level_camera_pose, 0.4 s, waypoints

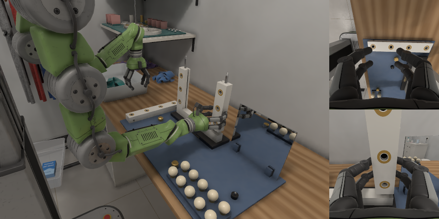R 239 448 750, 85 -1 53, 53 -1 -85, 43, tips 19 -29 145, 18 30 146, -18 30 146, -18 -29 145. L -132 417 980, 1 100 0, 85 0 52, 54, tips 18 35 147, 18 -35 147, -18 -36 147, -18 35 146. Base. Camera 1391, 1 50 87, 100 -2 0
R560612437585499553553499415043t500500500i500500500m500500500r500500500 L467604495501600500585500552054t500500500i500500500m500500500r500500500 B500500500

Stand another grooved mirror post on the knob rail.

R560616438585499553553499415028t500539480i500445465m500445465r500554466 Lt500501500
